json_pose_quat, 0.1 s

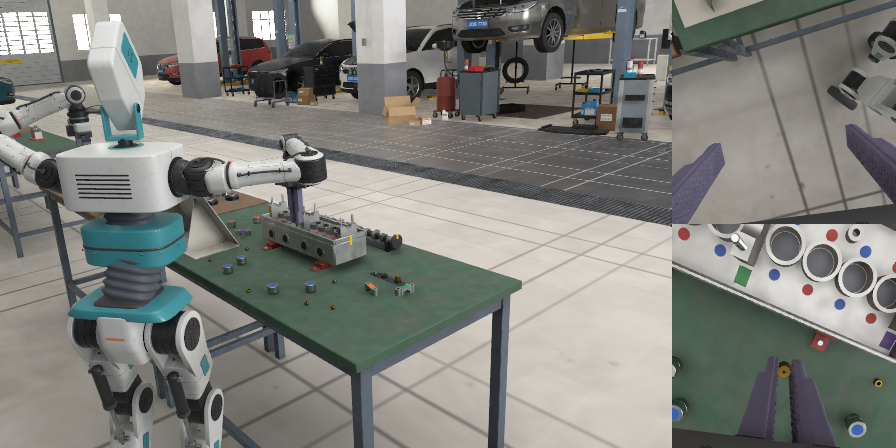R 371 -408 171, 0 0 -100, -37 -93 1, 12. L 330 334 352, 0 0 -100, -71 -71 0, 128. Base. Camera -1467 -1002 763, 92 23 -30, 23 -97 -5
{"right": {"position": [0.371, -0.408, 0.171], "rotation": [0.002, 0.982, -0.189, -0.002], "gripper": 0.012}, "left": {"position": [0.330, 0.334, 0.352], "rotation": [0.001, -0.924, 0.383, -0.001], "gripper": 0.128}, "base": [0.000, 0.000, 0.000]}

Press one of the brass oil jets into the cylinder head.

{"right": {"position": [0.413, -0.378, 0.172], "rotation": [-0.001, 0.982, -0.189, 0.001], "gripper": 0.000}, "left": {"position": [0.330, 0.334, 0.351], "rotation": [0.000, -0.924, 0.383, 0.000]}}
